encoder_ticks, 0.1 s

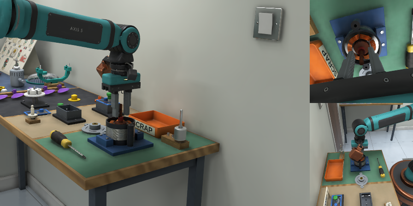R joints 9 1 99 0 79 -80, 665 -105 105, 0 0 -100, -94 33 0, 30. Camera -278 -803 442, 83 51 -25, 53 -85 4
2153,2056,3175,2044,2951,1138,30

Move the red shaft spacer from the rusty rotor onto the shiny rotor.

2153,2057,3190,2044,2936,1138,30
